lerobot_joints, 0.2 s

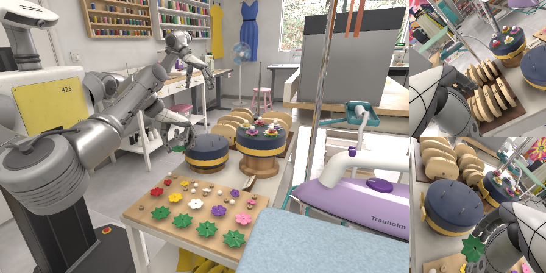R joints 77 25 -55 109 -124 86 -128, 486 121 138, -1 -1 -100, 77 64 -1, 46, tips 13 19 134, 26 82 135, 7 81 135, -11 46 60. L joints -10 79 50 113 -94 96 -168, 403 502 270, 0 0 -100, -100 0 0, 104, tips 9 10 133, 25 -112 135, 6 -113 135, -11 -113 131. Torso joints 576. Base. Camera 831 -468 452, -36 85 -38, 93 37 -5
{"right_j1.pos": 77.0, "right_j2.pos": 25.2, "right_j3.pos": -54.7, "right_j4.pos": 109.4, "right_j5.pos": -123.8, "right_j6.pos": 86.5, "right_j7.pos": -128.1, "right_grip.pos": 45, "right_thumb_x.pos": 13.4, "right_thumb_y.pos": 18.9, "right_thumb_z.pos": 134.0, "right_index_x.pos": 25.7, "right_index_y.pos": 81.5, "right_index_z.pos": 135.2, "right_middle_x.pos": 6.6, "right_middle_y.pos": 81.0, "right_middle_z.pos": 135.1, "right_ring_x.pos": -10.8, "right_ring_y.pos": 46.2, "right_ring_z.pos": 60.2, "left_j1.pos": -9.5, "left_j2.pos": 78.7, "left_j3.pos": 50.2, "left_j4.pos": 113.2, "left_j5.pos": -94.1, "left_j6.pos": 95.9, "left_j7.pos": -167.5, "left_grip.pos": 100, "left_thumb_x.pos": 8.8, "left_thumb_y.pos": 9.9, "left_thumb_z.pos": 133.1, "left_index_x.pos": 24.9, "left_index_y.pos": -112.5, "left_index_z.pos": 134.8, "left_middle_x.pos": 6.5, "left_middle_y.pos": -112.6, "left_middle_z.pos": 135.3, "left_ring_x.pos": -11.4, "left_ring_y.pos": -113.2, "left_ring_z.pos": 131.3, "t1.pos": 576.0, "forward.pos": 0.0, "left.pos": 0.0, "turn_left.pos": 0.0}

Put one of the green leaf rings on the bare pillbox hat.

{"right_j1.pos": 80.5, "right_j2.pos": 18.7, "right_j3.pos": -55.3, "right_j4.pos": 100.7, "right_j5.pos": -125.1, "right_j6.pos": 85.3, "right_j7.pos": -129.0, "right_grip.pos": 30, "right_thumb_x.pos": 14.1, "right_thumb_y.pos": 31.1, "right_thumb_z.pos": 132.4, "right_index_x.pos": 24.7, "right_index_y.pos": 74.0, "right_index_z.pos": 134.2, "right_middle_x.pos": 6.6, "right_middle_y.pos": 74.5, "right_middle_z.pos": 133.1, "right_ring_x.pos": -10.8, "right_ring_y.pos": 45.4, "right_ring_z.pos": 60.7, "left_j1.pos": -9.5, "left_j2.pos": 78.7, "left_j3.pos": 50.2, "left_j4.pos": 113.2, "left_j5.pos": -94.0, "left_j6.pos": 95.9, "left_j7.pos": -167.5, "left_grip.pos": 100, "left_thumb_x.pos": 8.8, "left_thumb_y.pos": 9.9, "left_thumb_z.pos": 133.1, "left_index_x.pos": 24.9, "left_index_y.pos": -112.5, "left_index_z.pos": 134.8, "left_middle_x.pos": 6.5, "left_middle_y.pos": -112.6, "left_middle_z.pos": 135.3, "left_ring_x.pos": -11.4, "left_ring_y.pos": -113.2, "left_ring_z.pos": 131.3, "t1.pos": 576.3, "forward.pos": -0.1, "left.pos": 0.0, "turn_left.pos": 0.0}
